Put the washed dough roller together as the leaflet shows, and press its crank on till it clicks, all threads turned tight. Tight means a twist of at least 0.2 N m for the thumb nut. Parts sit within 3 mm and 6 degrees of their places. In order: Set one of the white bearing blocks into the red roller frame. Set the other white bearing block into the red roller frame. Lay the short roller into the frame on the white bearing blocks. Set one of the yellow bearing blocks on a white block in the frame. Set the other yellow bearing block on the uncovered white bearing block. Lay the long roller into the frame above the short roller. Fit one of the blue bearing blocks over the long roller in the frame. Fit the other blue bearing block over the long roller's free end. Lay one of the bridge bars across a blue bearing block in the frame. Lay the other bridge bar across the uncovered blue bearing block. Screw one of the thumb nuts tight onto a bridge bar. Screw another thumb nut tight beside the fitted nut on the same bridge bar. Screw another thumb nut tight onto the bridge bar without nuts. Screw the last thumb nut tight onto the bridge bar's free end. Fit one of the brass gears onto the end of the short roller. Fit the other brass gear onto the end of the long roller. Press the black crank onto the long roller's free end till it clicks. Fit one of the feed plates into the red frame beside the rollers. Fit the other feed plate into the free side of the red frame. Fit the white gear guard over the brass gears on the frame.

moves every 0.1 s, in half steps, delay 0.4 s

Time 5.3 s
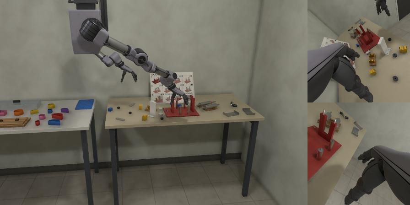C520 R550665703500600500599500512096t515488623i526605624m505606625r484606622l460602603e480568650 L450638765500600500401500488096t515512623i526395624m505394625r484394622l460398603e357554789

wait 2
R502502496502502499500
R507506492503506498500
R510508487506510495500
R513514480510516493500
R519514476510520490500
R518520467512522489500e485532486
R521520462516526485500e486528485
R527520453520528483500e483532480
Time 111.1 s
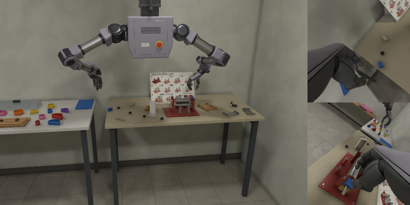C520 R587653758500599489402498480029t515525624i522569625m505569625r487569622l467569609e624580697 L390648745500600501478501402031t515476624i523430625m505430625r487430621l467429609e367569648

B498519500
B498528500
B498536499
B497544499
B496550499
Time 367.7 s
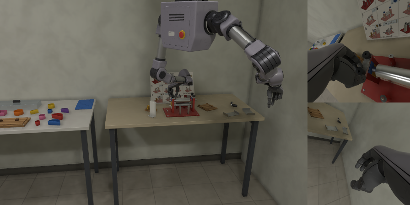C520 R673628596500600500555500584036t515521625i523572626m505572625r489540566l473538559e619549512 L544665748500600499575500434019t516470624i522436625m505436625r489460563l473462557e509600672

L497500498500620497500r500499497l500499498
L497500498500614497500
L497500500498604499500r500499498l500499498
L497500500498598499500
L497500500498594499500
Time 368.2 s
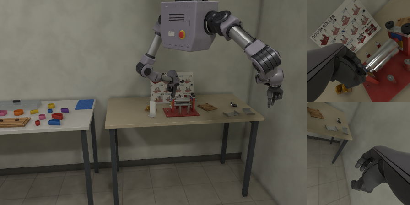C520 R673628596500600500555500584036t515521625i523572626m505572625r489540566l473538559e619549512 L544665747500600499482499402018t516470624i522438625m505437625r488459558l473462554e484591670

L496500502498592499500
L496500502498594499500
L498500503498596499500
L498500503497602500500
L498500503497610500500
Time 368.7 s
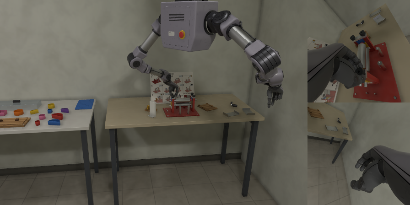C520 R673628596500600500555500584036t515521625i523572626m505572625r489540566l473538559e619549512 L544665747499600500411500454018t516470624i522438625m505437625r488458556l472460551e469579689

L499500504497618500500
L499500504497622500500
L499500504497624500500
L500500503499620502500
L502500504499612502500
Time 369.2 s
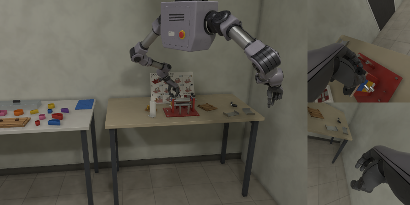C520 R673628596500600500555500584036t515521625i523572626m505572625r489540566l473538559e619549512 L543665747500600501408499538018t516470624i522437625m505437625r488458556l472460551e474575710

L503498502498588503500
L503498502498562503500
L502498501500530503500t499485496l500499500
L502500501500510503500
hold
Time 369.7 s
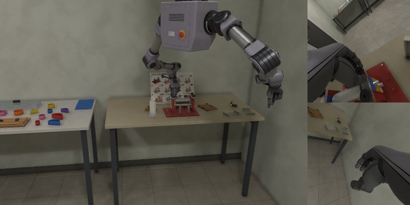C520 R673628596500600500555500584036t515521625i523572626m505572625r489540566l473538559e619549512 L543665748502600501486500599018t516470624i522437625m505437625r488458556l472460551e498588713

hold
Lt500491498i500505499m500506498
L502500501500496500500t500499500i500501500m500501500
L502500501500492500500t500501500i500499500m500499500
L502500501500484500500
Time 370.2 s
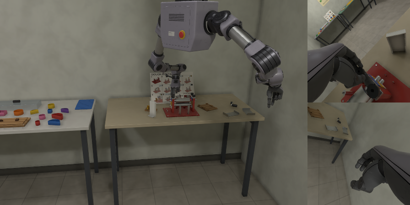C520 R673628596500600500555500584036t515521625i523572626m505572625r489540566l473538559e619549512 L543665748500600499514501599018t515470624i522437625m505437626r488458556l472460551e507591711

L500500500500460500500t500501500i500499500m500499500
L500500500500430500500
L498500499500404500500t500504500i500497500m500496500
L498500499500384500500t500506500i501493500m500493500r500501504l500502503
L498500496501378498500i501493499m500494499r500501505l501502505
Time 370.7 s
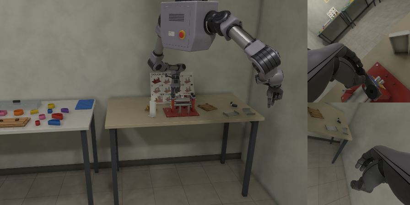C520 R673628596500600500555500584036t515521625i523572626m505572625r489540566l473538559e619549512 L544665748500600499506501600022t515472624i522435626m505435626r488458556l472460551e506591712

L498500496501376498500i500497500m500497499r500501505l501502506
L498500496500376497500r500501505l500501505
L501498498500382497500r500501505
L501500498501390498500
L504500495502400497500
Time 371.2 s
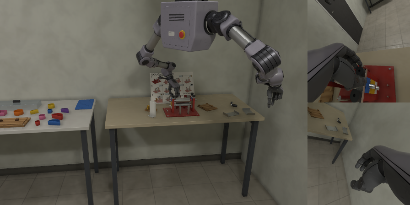C520 R673628596500600500555500584036t515521625i523572626m505572625r489540566l473538559e619549512 L544665748499600500424499565035t515478624i523428625m505428625r488459560l473462555e484581713

L504500495502402497500r500500501
L502498497501406498500
L503500500503402500500
L501502498503400502500
L501502498502396501500
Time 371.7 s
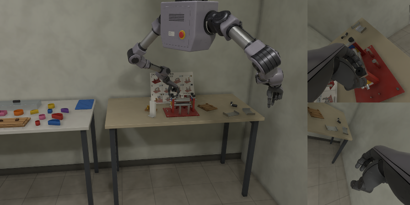C520 R673628596500600500555500584036t515521625i523572626m505572625r489540566l473538559e619549512 L544665747499600499403499475035t515478624i523428626m505428625r489460565l473462559e468575699

L502500501502388501500
L503500502503380502500
L503500502503376502500
L499502502502378504500
L498500503500374503500m500499501
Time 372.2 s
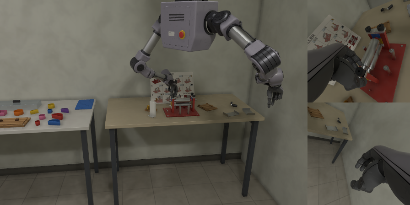C520 R673628596500600500555500584036t515521625i523572626m505572625r489540566l473538559e619549512 L544665747500600498457498410035t515478624i523428626m505428625r489460566l473462559e476586676

L502498501500374503500
L500498503500388503500
L500498500499414504500
L500500500499442504500
L498500499499472504500
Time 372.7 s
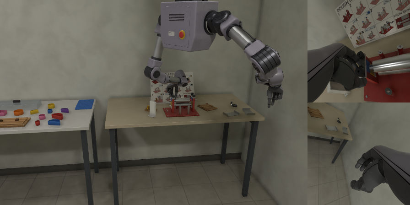C520 R673628596500600500555500584036t515521625i523572626m505572625r489540566l473538559e619549512 L544665748502600499560498420035t515478624i523428626m505428625r489460566l473462559e501597669

L498500499499490502500
hold
hold
Lt500497500i500504500m500504500
L500500500500502500500t500495500i499506500m500506500
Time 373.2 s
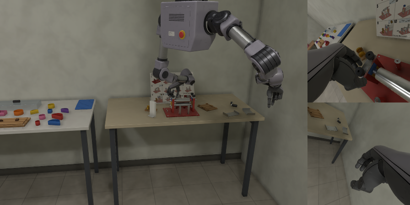C520 R673628596500600500555500584036t515521625i523572626m505572625r489540566l473538559e619549512 L544665748500600500593500463035t515478624i523428626m505428626r489460566l473462559e515601678

Li499506500m500506500
L498500499500502500500t500496500i499506500m500506500
L500500500500504500500t500496500
L500500500500508500500t500496500m500501499
L500500500500516500500t500498499i500503499m500503499
L500500500500526500500t500492498i499507498m500506498r500500498l500500499
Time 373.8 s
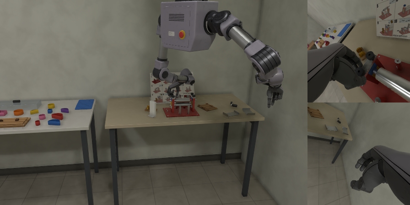C520 R673628596500600500555500584036t515521625i523572626m505572625r489540566l473538559e619549512 L544665748500600500593500463025t515474624i522433626m505433626r489460566l473462559e515601678

L501500498500548500500t501486496i499509497m500509497r500500497l500500497
L501500498500572500500t501484495i499509497r500500497
L501500498501596498500t501487496r500500497l500500498
L501500498501614498500t501486496r500500497l500500498
L500500497501620498500r500500497l500500498
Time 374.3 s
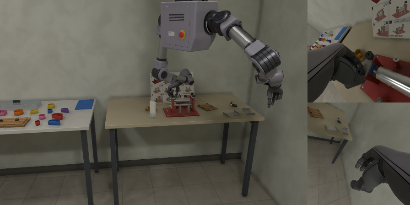C520 R673628596500600500555500584036t515521625i523572626m505572625r489540566l473538559e619549512 L544665748500600500588500452020t516471624i522437626m505437626r489460565l473462559e513600676

L500500497500622497500r500500497l500500498
L500500497500622497500t501486496r500499497l500499498
L497500498500622497500
L497500498500610497500
L497500498500602497500t501488496i499507498r500499498l500499498
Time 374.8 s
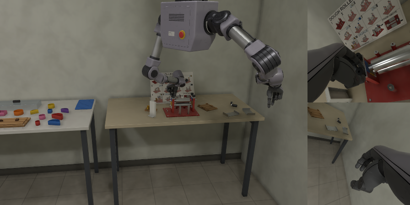C520 R673628596500600500555500584036t515521625i523572626m505572625r489540566l473538559e619549512 L544665748499600500523500403018t515470624i522437625m505437625r489460560l473462555e495595667

L498500499498598499500
L497500500498594499500m500507497r500499499
L497500500498592499500t502486496i499508498m500508497l500499499
L496500499497594500500t502485496r500499500
L497500500497596500500t501485496i499509497
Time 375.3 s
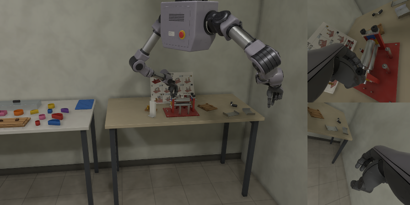C520 R673628596500600500555500584036t515521625i523572626m505572625r489540566l473538559e619549512 L544665747500600500430500429018t515470624i522437625m505437625r488458557l473461552e473583680

L497498500497602500500
L497498500497610500500
L498498503497618500500
L498500503497622500500
L498500503497624500500t501487496i499508497m500507497
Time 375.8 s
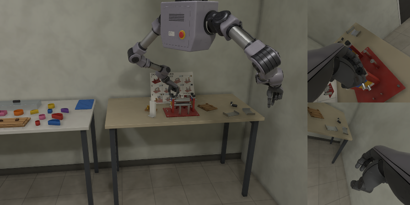C520 R673628596500600500555500584036t515521625i523572626m505572625r489540566l473538559e619549512 L544665747500600501400499504018t516470624i522437625m505437625r488457556l472460550e469574704

L499498504499624502500
L500498503498610503500
L500498503499586504500
L500498503499556504500t500486496i499509498m500508497
L500498503500528503500
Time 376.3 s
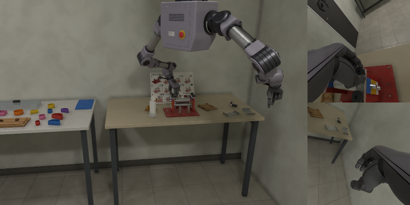C520 R673628596500600500555500584036t515521625i523572626m505572625r489540566l473538559e619549512 L543665747501600501451500587018t516470624i522437625m505437625r488457556l472460550e489583714

hold
hold
L499498502499498502500t501489497i499507498m500506498
L499498502500496500500t500496499i500503499m500503499
L499498502500492500500t500501500i500499500m500499500
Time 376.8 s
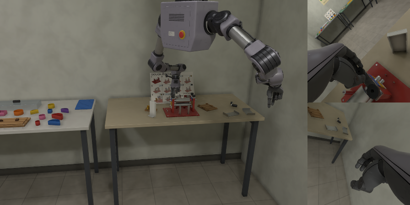C520 R673628596500600500555500584036t515521625i523572626m505572625r489540566l473538559e619549512 L543665748501600500514500599018t516470624i522437625m505437625r488457556l472460550e507591711

L500500500500484500500
L500500503500460500500i500499500
L500500500500432500500t500501500i500499500m500500499
L498500499500404500500t500503500i500498500m500498500
L500500497500386500500t500506500i501493499m500493499r500501502l500501502
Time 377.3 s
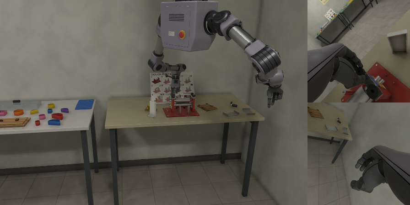C520 R673628596500600500555500584036t515521625i523572626m505572625r489540566l473538559e619549512 L543665748500600500512500599020t515471624i522436626m505436626r488457556l472460550e506591711

L498498499500378500500t500506500i501492499m500492499r500501505l500501504
L500498497500378497500t500503501i500495500m500495500r500501505l500501505
L501500496501378496500i500499500m500499500r500501505l500501505
L501500496502382497500i500501500r500501505l500501504
L502500497501390498500m500501500r500501504l500501503
